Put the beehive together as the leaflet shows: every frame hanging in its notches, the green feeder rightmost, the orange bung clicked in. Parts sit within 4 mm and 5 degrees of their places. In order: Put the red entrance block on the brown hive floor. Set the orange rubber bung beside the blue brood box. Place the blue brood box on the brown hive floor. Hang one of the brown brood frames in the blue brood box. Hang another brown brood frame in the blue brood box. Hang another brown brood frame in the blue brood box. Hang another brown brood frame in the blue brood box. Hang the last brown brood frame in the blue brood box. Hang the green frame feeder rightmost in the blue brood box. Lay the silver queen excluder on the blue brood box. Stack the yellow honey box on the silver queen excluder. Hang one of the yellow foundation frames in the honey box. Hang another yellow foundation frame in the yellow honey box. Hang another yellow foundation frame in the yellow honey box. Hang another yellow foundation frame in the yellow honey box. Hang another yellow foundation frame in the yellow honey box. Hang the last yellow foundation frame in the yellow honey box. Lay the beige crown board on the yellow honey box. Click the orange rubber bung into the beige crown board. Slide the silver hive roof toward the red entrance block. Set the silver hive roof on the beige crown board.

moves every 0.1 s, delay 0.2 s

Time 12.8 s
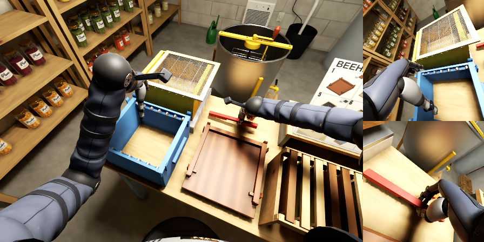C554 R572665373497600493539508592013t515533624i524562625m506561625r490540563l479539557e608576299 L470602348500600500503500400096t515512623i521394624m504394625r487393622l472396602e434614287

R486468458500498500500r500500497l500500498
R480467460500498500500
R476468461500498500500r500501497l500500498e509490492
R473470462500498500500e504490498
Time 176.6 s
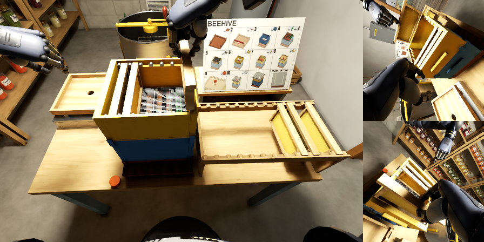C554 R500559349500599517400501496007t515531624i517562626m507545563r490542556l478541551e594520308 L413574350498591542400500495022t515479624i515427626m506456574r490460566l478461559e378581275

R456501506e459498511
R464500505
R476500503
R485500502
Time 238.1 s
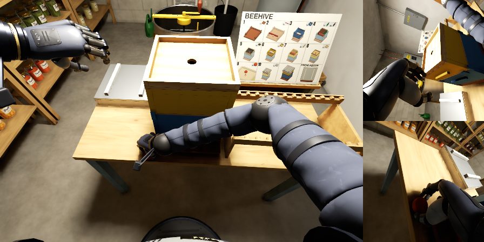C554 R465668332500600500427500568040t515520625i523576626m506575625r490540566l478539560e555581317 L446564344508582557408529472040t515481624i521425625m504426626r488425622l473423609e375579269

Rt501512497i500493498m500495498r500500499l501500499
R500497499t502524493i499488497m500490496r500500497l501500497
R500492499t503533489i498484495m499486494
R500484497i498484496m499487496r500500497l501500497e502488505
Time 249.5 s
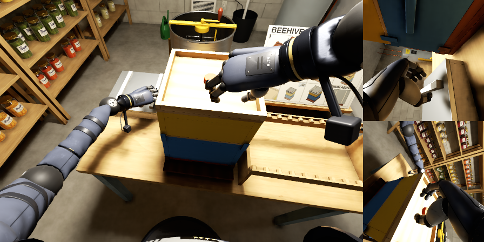C554 R528566317506590543401500514044t515517624i524577626m506576625r490540566l478539559e627526278 L465649393510571570406530483040t515481624i521425625m504426626r488425622l473423609e412610283

L499507500i500504500r500506500l500505500
L500503500t500495500i500507500m500506500r500506500l500505500
Lt500495500i500507500m500506500r500506500l500505500
R500500500 Lt501495500m500506500r500506500l500505500
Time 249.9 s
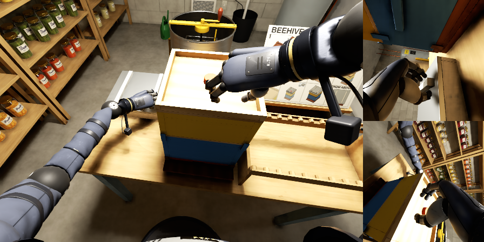C554 R528566317506590543401500514044t515517624i524577626m506576625r490540566l478539559e627526278 L464655393510571570406529484032t515477625i521429626m504431626r488430622l473427609e415611283

Lt501495500i500507500m500501500r500506499l500505500
Lt500495500i500507500m500500499r500506500l500505500
Lt500495500i500507500r500506500l500505500
L499501500t501494498i500505498m500505498l500506500
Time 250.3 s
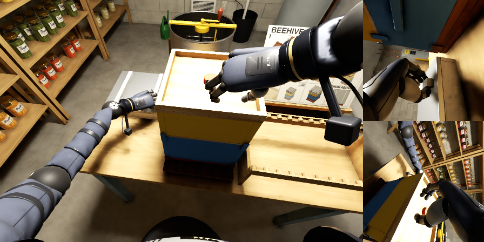C554 R528566317506590543401500514044t515517624i524577626m506576625r490540566l478539559e627526278 L465655393510571570406529484021t515471625i521436626m504435626r488437622l473433609e416611283

Lt502481493i499512495m500508498
Lt504470487i499518492m501511496
Lt505468486i499519492m501512496
Lm501513496l500501500
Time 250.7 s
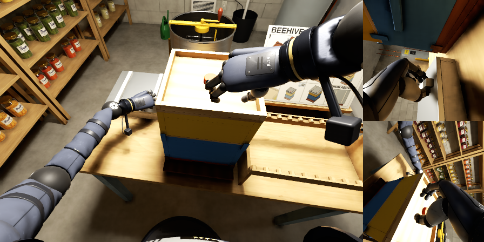C554 R528566317506590543401500514044t515517624i524577626m506576625r490540566l478539559e627526278 L465655393510571570406529484017t514469624i521438626m504434625r488443622l473440609e416611283

hold
L499501499
L498501496500499500500
L497501491500498500500
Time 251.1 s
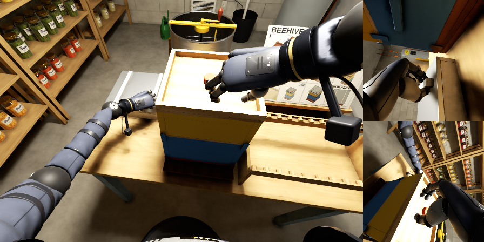C554 R528566317506590543401500514044t515517624i524577626m506576625r490540566l478539559e627526278 L465655393510571570406530484016t514467624i521439626m504434626r488443622l473441609e416611283

L494501483499497500500
L492501475499495500500
L490501468499494501500
L489501463499494501500t509469486m500515494
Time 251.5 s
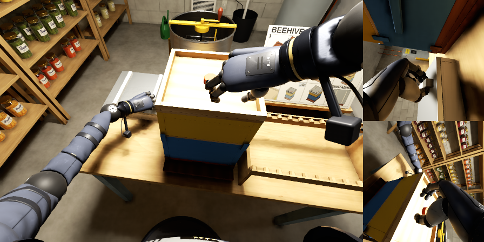C554 R528566317506590542401500514044t515517624i524577626m506576625r490540566l478539559e627526278 L463655389509570571406530482016t512467624i521439626m504434626r488443622l473442609e413612279

L489501461499493500500
L489501460499493500500t511469486i499517493m501516493
L489501460499493500500
L488502461499492500500t513469486
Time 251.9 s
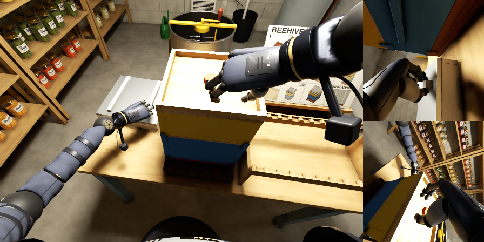C554 R528566317506590542401500514044t515517624i524577626m506576625r490540566l478539559e627526278 L459655375503570571408530474016t510467624i521440625m503432626r488443622l473442609e402613266

L488502461499492500500
L487502461499493501500
L488502460499493501500t514468486i498516494m500518494
L490502459498494501500e512508450
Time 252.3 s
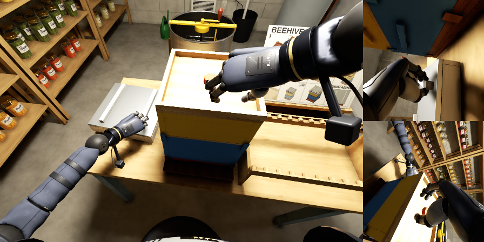C554 R528566317506590542401500514044t515517624i524577626m506576625r490540566l478539559e627526278 L454655359497570571411531466017t510468624i522440625m504431626r488443622l473442609e398617248

L494503458498496501500t515471486i497523491m500502501
L496503458499497501500i496527489m500495504
L497503457499497500500
L497504457i494528488
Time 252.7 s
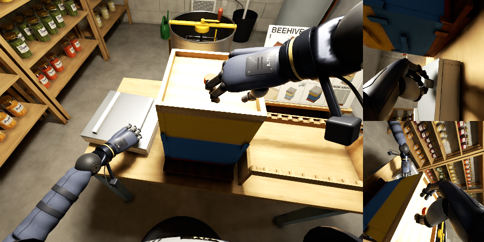C554 R528566317506590542401500514044t515517624i524577626m506576625r490540566l478539559e627526278 L450655343492570571413530461007t511463623i524435626m504447620r488443622l473442609e399618229

L497504457t515474487i494526489m500500501
L496503458i495525490m500502500
L496503458498498501500
L497504458t516473486i494529487
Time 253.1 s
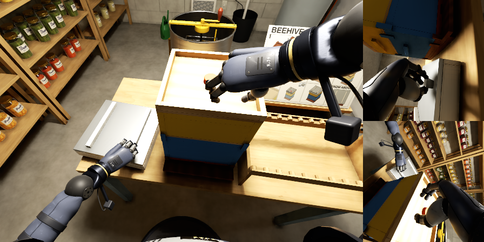C554 R528566317506590542401500514044t515517624i524577626m506576625r490540566l478539559e627526278 L448655326491570571414531459010t511463623i524435627m504441623r488443622l473442609e398613213

L498504463i495525490
L498503469499498500500
L498503477t518473486m501501500
L498503484
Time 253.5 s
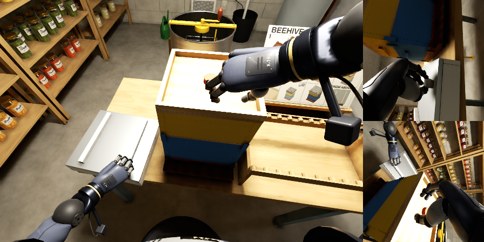C554 R528566317506590542401500514044t515517624i524577626m506576625r490540566l478539559e627526278 L447655310490570571414530459010t511463623i523435627m503442623r488443622l473442609e396605199

L499503491
Lt519472486i499525490m501500501
L500503497
hold
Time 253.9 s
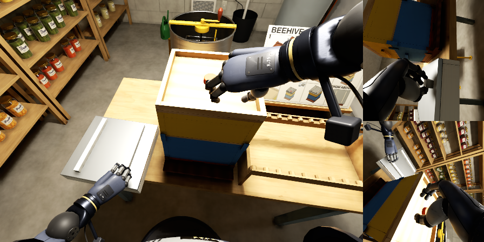C554 R528566317506590543401500514044t515517624i524577626m506576625r490540566l478539559e627526278 L446655304490570571414530459010t511464623i521434626m504442622r488443622l473442609e395601195

L500500500500500500500i497528488
hold
Lt517474487i495529487m500504499
Li488528487
hold
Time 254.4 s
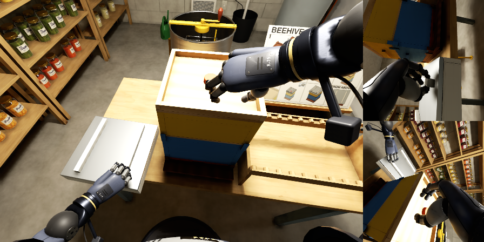C554 R528566317506590543401500514044t515517624i524577626m506576625r490540566l478539559e627526278 L446654305490569572414530460008t516464623i532438625m504442623r488443622l473442609e394600195

Lt517472486i496526489
hold
L499500500500500500500
Li500525491m501500500
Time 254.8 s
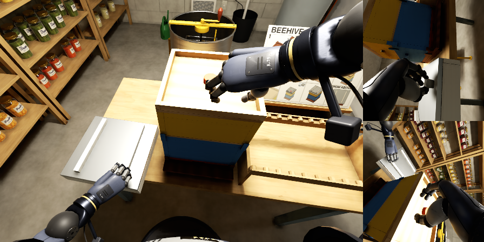C554 R528566317506590543401500514044t515517624i524577626m506576625r490540566l478539559e627526278 L446654304491570571413529460009t512465623i523436626m504445622r488443622l473442609e394600195

hold
hold
hold
Li498526490
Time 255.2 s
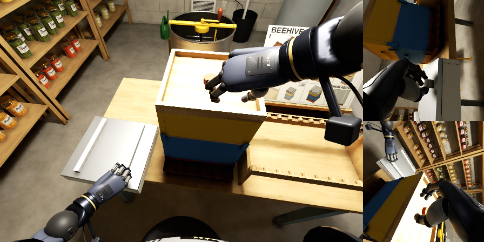C554 R528566317506590543401500514044t515517624i524577626m506576625r490540566l478539559e627526278 L446654304491570571413529461010t513465623i522435626m505445622r488443622l473442609e393599196

L500502499500498500500t510484494i498515495
L500504497499496500500t501498500i499501500
L501505496498496499500t499501500i499498500m500498500r500498500l500498500
Lt500503500i499498500m500497500r500497500l500497500
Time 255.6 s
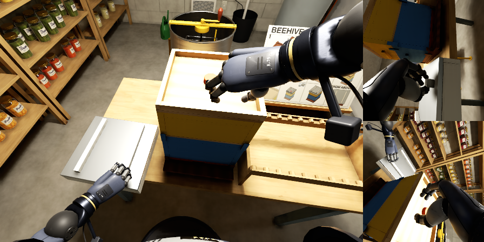C554 R528566317506590543401500514044t515517624i524577626m506576625r490540566l478539559e627526278 L446654305491569572413529461010t514465623i524435626m505445622r488443622l473442609e394600196

L500502498t501503499i499497499m500496500r500495500l500495500
L500499498t502508500i499495499m500491502r500491500l500490500
L500493499t503518501i499488499m500484503r500487500l501487500
L500485501t502514501i499491499m500480503r500490500l500489500
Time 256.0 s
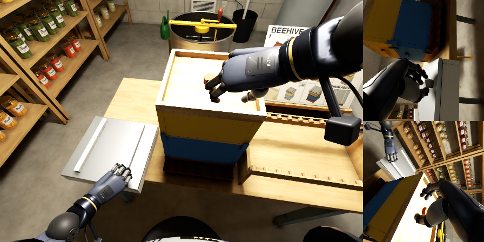C554 R528566317506590543401500514044t515517624i524577626m506576625r490540566l478539559e627526278 L446655304489570570415530457016t512468623i522431626m505442622r488440622l473439609e397601194

L501482501i499497500m500489502r500490500l500490500
L501484500t500502500l499494500
L500489500
hold
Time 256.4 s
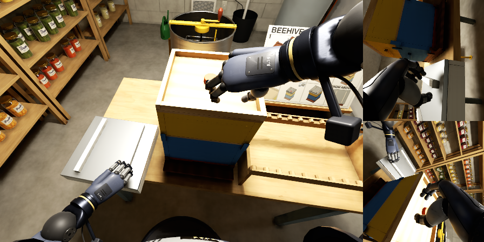C554 R528566317506590543401500514044t515517624i524577626m506576625r490540566l478539559e627526278 L446650304489571570415529457046t515483624i521421625m505423625r488428622l473425609e397600192

hold
hold
hold
B499500500
B492500500
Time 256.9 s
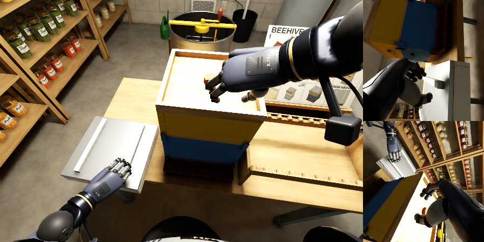C554 R528566317506590543401500514044t515517624i524577626m506576625r490540566l478539559e627526278 L446647304489571570415529457045t514483624i521423626m505423625r488424622l473421609e397599191

B477500500
B463500498
L500497495 B455500496
B455501496
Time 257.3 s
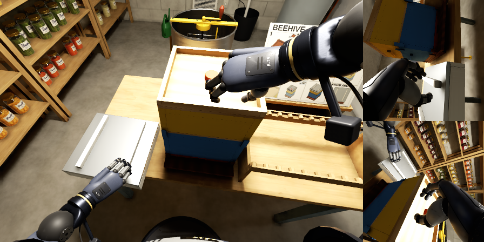C554 R528566317506591542401500514044t515517624i524577626m506576625r490540566l478539559e627526278 L446647303489571570415529457045t514483624i521423626m505423625r488424622l473421609e397599191

B463501497
B479500499
hold
hold
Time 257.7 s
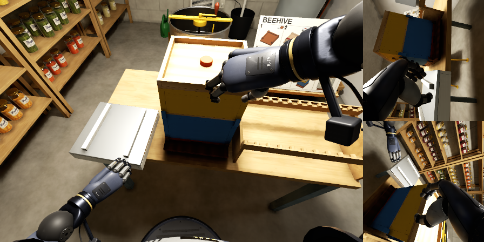C553 R528566317506590543401500514044t515517624i524577626m506576625r490540566l478539559e627527281 L446646304489570570415530457045t514483624i521423626m505423625r488424622l473421609e397600194

hold
hold
hold
hold
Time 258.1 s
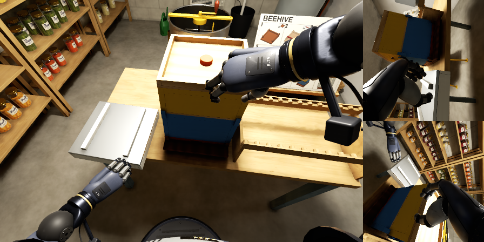C554 R528566317506590542401500514044t515517624i524577626m506576625r490540566l478539559e627526277 L446647303489571570415529457045t514483624i521423626m505423625r488424622l473421609e397599190

hold
hold
hold
hold
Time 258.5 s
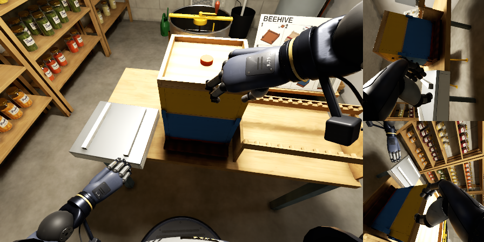C554 R528566317506590543401500514044t515517624i524577626m506576625r490540566l478539559e627526278 L446647304489571570415529457045t514483624i521423626m505423625r488424622l473421609e397599191

R496504501 L496500505499502501500
R491510503 L492500512499504502500
R483517506 L486500521497507502500
R478522508501500500500 L481500528496509503500
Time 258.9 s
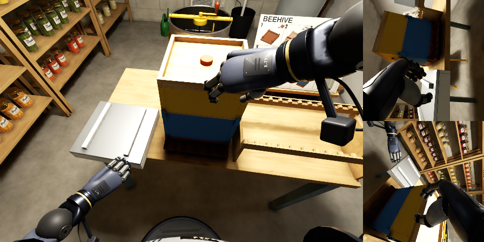C554 R527567318506590543401500514044t515517624i524577626m506576625r490540566l478539559e626526279 L445646306490571570413528459045t514483624i521423626m505423625r488424622l473421609e396599193

R477523508 L480500529496510504500e454474555
R479522507 L482500527496510504500e460468555
R481520506501501500500 L484498525496511504500e465462557
R483519506 L485498523496510504500e472459555
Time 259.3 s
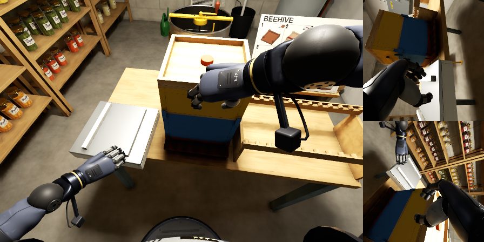C554 R518576320506590543401500514044t515517624i524577626m506576625r490540566l478539559e620526289 L438647316495574567407522469045t514483624i521423626m505423625r488424622l473421609e379592212

R484516505 L485499519497508503500e482465544
R486513504 L484500517497507503500e491480526
R488512503 L487499516497507503500
R488513503 L491498515497507502500
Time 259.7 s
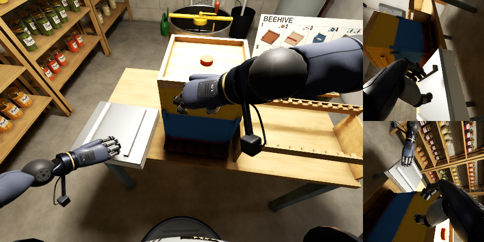C554 R510584323507590544401500515044t515517624i524577626m506576625r490540566l478539559e611527299 L431647325500578563403515482045t515483624i521423626m505423625r488424622l473421609e367576234

R488513504501500500500 L491499515497507502500
R484517506 L487500521496509504500
R474527510501500500500e470514523 L478500533495514506500
R465536513 L470500544494517507500
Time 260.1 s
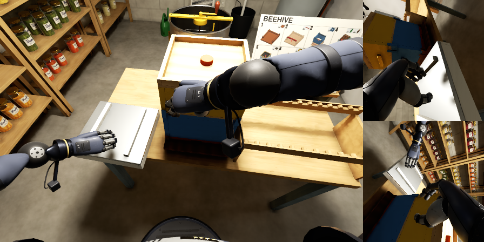C554 R505590325507589544401500515044t515517624i524577626m506576625r490540566l478539559e605530305 L426647333503580559401510492045t515483624i521423626m505423625r488424622l473421609e367579239

R462539514501501500500 L468500547494515505500
R462539514 L471501543495511504500
R464539514502500500500 L475501536497506503500
R465538516502500500500 L481501528498502502500
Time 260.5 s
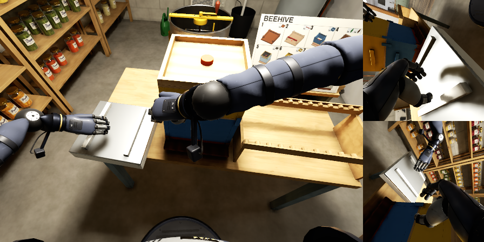C554 R490605330508589545401500516044t515517624i524577626m506576625r490540566l478539559e590539315 L414647351509585551401502514045t514483624i521423626m505423625r488424622l473421609e374589254

R465537519e463527509 L486501519
R465537521502501501500e462526506 L491501512e505497513
R465537523
R466536523502500500500 L499499501
